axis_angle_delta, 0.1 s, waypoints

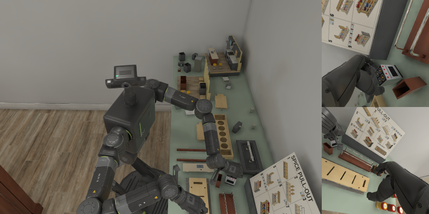R 442 -328 1070, 0 0 -100, 99 17 0, 63, tips 15 8 125, 24 85 125, 6 86 125, -10 40 66, -21 39 59. L 586 25 895, 2 49 -87, -100 3 0, 48, tips 15 -4 124, 15 -90 125, 6 -44 74, -10 -40 66, -21 -39 59. Base. Camera 516 -777 2124, -29 66 -69, 93 38 -3

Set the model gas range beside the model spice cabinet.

right position: -0.1 0.1 0.1; rotation: 0.33 -0.65 -0.69 0.5; gripper: 6.3; thumb: 0.0 -0.1 0.0; index: 0.0 0.0 0.0; middle: 0.0 0.0 0.0; ring: 0.0 0.1 -0.1; little: 0.1 0.0 -0.1
left position: -0.1 0.1 -1.3; rotation: -0.63 0.54 0.55 0.5; gripper: 3.8; thumb: 0.0 -0.4 0.0; index: 0.0 0.5 0.0; middle: 0.0 0.0 -0.2; little: 0.0 0.0 0.0
base: 0.0 0.0 0.0
